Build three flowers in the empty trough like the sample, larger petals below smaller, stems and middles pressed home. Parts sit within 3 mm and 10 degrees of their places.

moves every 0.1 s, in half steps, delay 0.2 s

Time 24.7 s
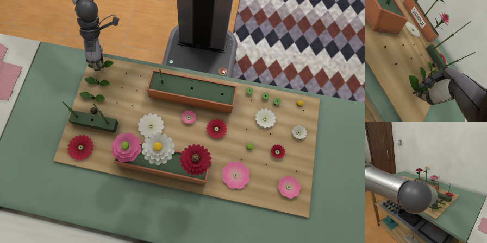C571 R421755395500600500497500400005t513530604i519546605m506549606r492534551e405680486

R561414479500506500500
R579414472500508500500t499505499i500498500m499496498r500501499
R592416465500510500500
R603420461500512500500
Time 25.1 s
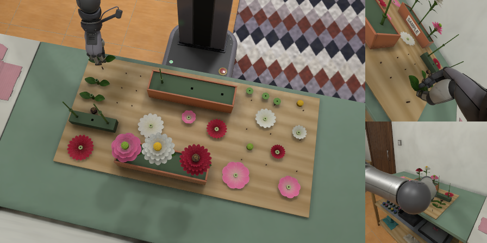C571 R427740392500600500493500400005t513530604i519546605m506549606r492534551e405678485

R612428458500512500500t500506498i500498499e521418392
R616434455500510500500t501507498m500496498r500500499
R621438454500510498500t501508498i500497499m500495498
R619440453500510498500r500501498
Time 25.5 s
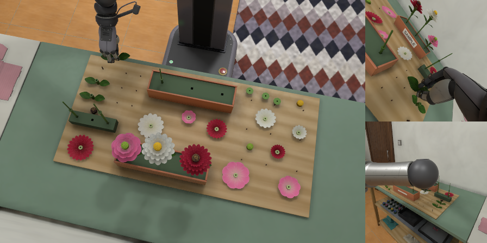C571 R441728387499600500488500401005t513530605i520546606m505549605r492535550e406665471

R612444456500510498500t500507498i499497499
R601452462
R585466471498504500500
R571482479498504500500e538486450
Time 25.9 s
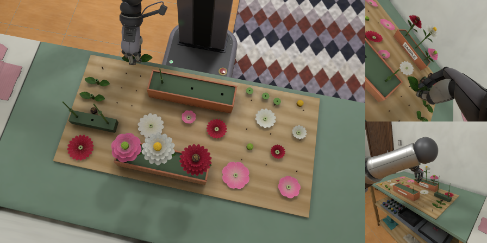C571 R463716378500600500481500402004t513530605i520546605m505549605r492536548e416650451

R551496487e523500466
R528506493
R511508496
R502508498
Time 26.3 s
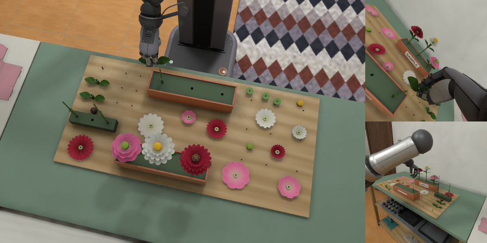C571 R475711373500600500478500402004t513530605i520546605m505549605r492536548e425645441

R500506500
hold
hold
hold
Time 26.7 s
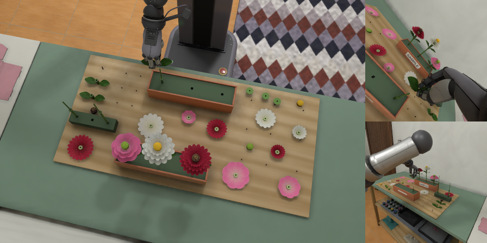C571 R476712372500600500478500402004t513530605i520546605m505549605r492536548e426645440

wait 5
R509512504498508502500
R513522505493516503500
R515530507493522505500
R513530505491522504500
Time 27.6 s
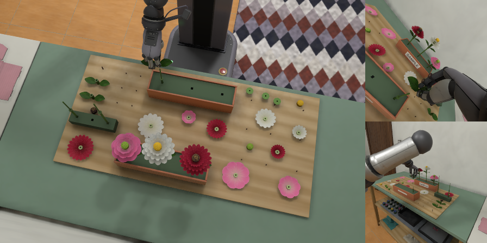C571 R476713372500600499476499403004t513530605i520546605m505549605r492536548e426645440

R509528504493516503500
R506526503
R504522503
R502518502
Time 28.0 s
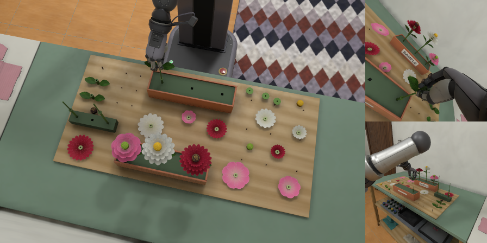C571 R478718373498600495465494406004t513530605i520546605m505549605r492536548e429645435

R504516503
R504514503
R504512501
R504510501
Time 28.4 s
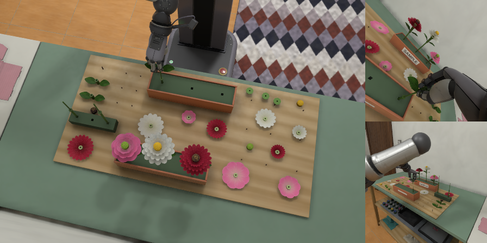C571 R478721373498600495464494407004t513530605i520546605m505549605r492536548e430647434

hold
hold
hold
R504514503500502500500
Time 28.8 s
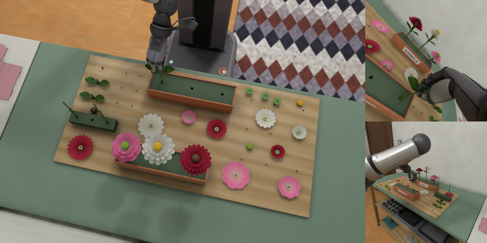C571 R478723373498600495465494407004t513530605i520546605m505549605r492536548e430647433

R504530503
R504550503e492536486
R504560503e491542484
R502562502
R504558503
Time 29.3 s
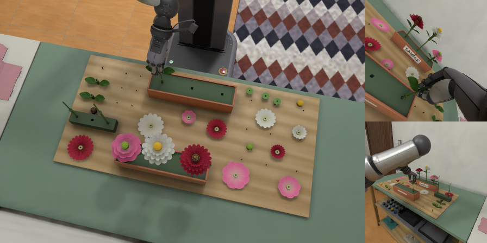C571 R478727373498600495464494407004t513530605i520546605m505549605r492536548e431649432

R504542503
R504526501
hold
hold
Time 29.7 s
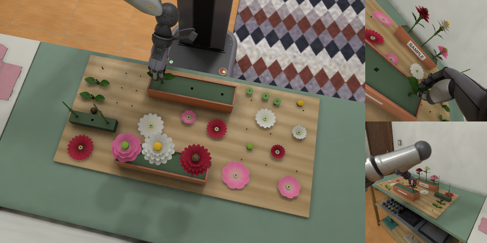C571 R478736373498600495464494407004t513530605i520546605m505549605r492536548e431655428

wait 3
Rt500504499i500499500m500497499
Rt500501500i500499500m500499500
Rt500498500i500501500m500502500
Rt500497500i500503500m500503500
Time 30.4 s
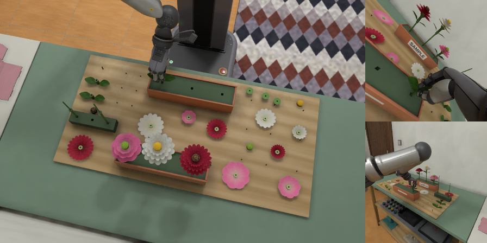C571 R478738373498600495464494407004t513530605i520546605m505549606r492536548e431656427

Rt500496500i500505500m500504500
Rt500493500i500510500m500507500r500499502
Rt500492500i500510500m500507500r500499504
Rr500498505
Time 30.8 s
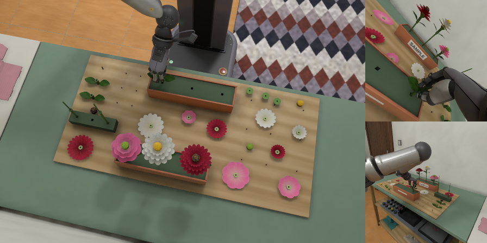C571 R478738373498600495464494407010t512527605i520549606m505552606r492536548e431655427

Rt500497500r500499504
Rr500499503
Rr500500502
hold
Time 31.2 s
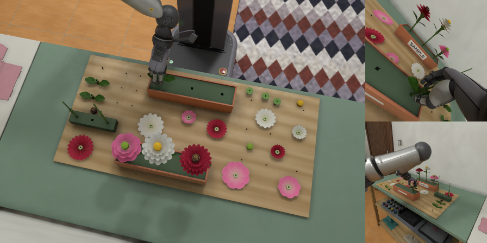C571 R478738373498600495464494407026t512520605i520558606m505559606r492534553e431655427

Rr500500501
R504502503
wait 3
R502484502502502500500t500497500i500503500m500503500
R502468500t500494500i500507500m500507500
R504448501502500498500
R504436501504500499500
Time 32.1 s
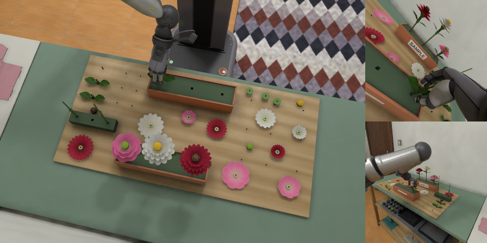C571 R478737373498600495464494407028t512519605i520559606m505560606r492534555e431655428

R504428503504500499500
R504428503504500499500e481476533
R504434503
R504444501504500499500
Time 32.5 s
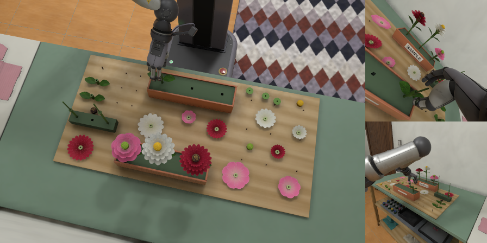C571 R478729373498600497463496407039t512514605i520565606m505566606r492534555e431649431

R502462500
R504478501504500499500
R504492501
hold
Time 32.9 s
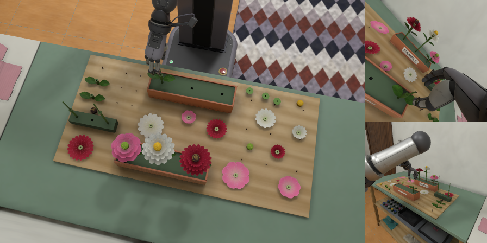C571 R478717373499600499463499407039t512514605i520565606m505566606r492534555e430645435

hold
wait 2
B500502500
B501509500
B502519500
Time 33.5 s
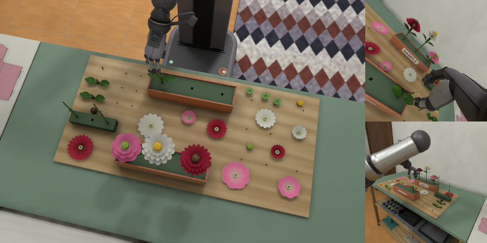C571 R478716373500600500463500407039t512514605i520565606m505566606r492534555e430644436

B504529500
B505538501
B506546501
B507554500
